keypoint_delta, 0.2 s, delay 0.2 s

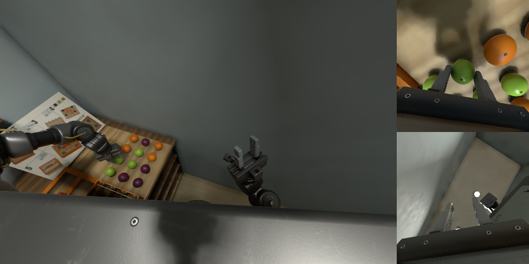R 122 300 158, -29 -94 19, -84 15 -51, 40. L -474 734 300, 0 100 0, 89 0 45, 49. Base. Camera 781, 0 83 56, 100 0 0

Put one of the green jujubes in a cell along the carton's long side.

L500488500492501497505501503 B500500500
